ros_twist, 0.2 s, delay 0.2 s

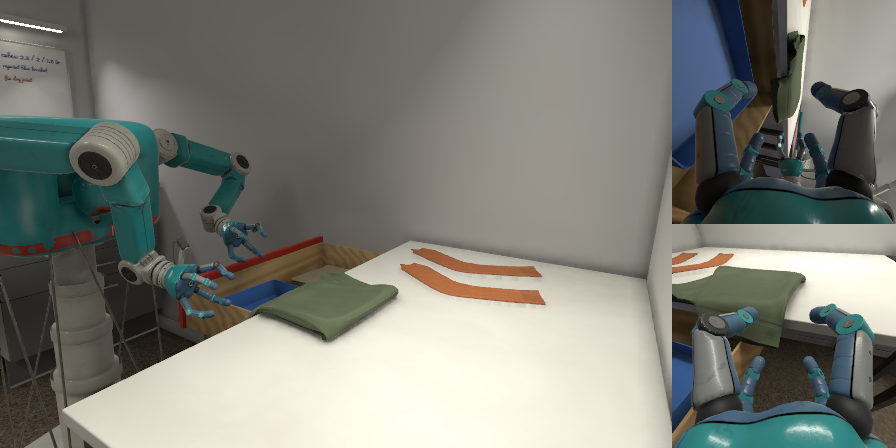R 490 -41 832, 98 4 -19, -11 -71 -69, 74, tips 0 -44 123, 44 0 123, 0 43 123, -44 0 123. L 388 259 853, 91 -34 -24, 41 61 68, 78, tips 0 46 123, 45 0 123, 0 -46 123, -45 0 123. Base. Camera 1026 -749 1177, -35 91 -21, 93 36 2

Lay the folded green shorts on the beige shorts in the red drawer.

right_twist: {linear: {x: 0.006, y: 0.017, z: -0.022}, angular: {x: -0.02, y: -0.04, z: -0.09}}
right_gripper: {position: 0.074}
right_thumb: {thumb_x: 0.000, thumb_y: 0.000, thumb_z: 0.000}
right_index: {index_x: 0.000, index_y: 0.000, index_z: 0.000}
right_middle: {middle_x: 0.000, middle_y: 0.000, middle_z: 0.000}
right_ring: {ring_x: 0.000, ring_y: 0.000, ring_z: 0.000}
left_twist: {linear: {x: 0.078, y: -0.082, z: -0.012}, angular: {x: -0.01, y: -0.04, z: 0.00}}
left_gripper: {position: 0.081}
left_thumb: {thumb_x: 0.000, thumb_y: 0.000, thumb_z: 0.000}
left_index: {index_x: 0.000, index_y: 0.000, index_z: 0.000}
left_middle: {middle_x: 0.000, middle_y: 0.000, middle_z: 0.000}
left_ring: {ring_x: 0.000, ring_y: 0.000, ring_z: 0.000}
cmd_vel: {linear: {x: 0.000, y: 0.000}, angular: {z: 0.00}}
